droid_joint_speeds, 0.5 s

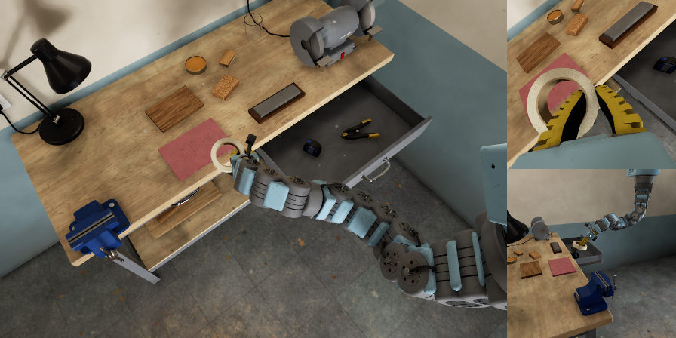R joints 26 7 29 26 14 -35 -110, 418 -561 272, -10 -73 -68, -98 17 -5, 13. Torso joints 331. Base. Camera 534 -11 1222, -12 -45 -88, -95 31 -2

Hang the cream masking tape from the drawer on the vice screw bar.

[-0.60, 0.13, 0.03, -0.18, -0.09, 0.02, -0.43, 0.94, 0.000, 0.000, 0.000, 0.000]
